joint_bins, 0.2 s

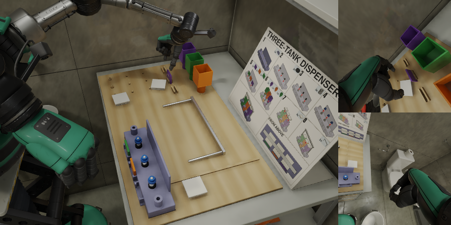R joints 133 74 -73 141 99 -115 88, 312 -237 321, 0 1 -100, 90 -44 -1, 0, tips 15 37 123, 17 48 125, 7 44 68, -10 41 61, -22 40 55. L joints 121 36 -133 66 93 -103 114, 545 398 113, -25 -4 -97, 17 -98 0, 37, tips 15 -11 124, 15 -82 126, 6 -43 74, -10 -40 66, -21 -39 59. Torso joints 232. Base. Camera 413 -546 729, 10 73 -68, 99 -14 0

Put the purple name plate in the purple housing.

129 129 127 128 128 128 128 0 128 128 128 128 128 128 128 128 128 128 128 128 128 128 128 114 130 135 120 120 134 126 99 128 128 128 128 128 128 128 128 128 128 128 128 128 128 128 128 128 128 128
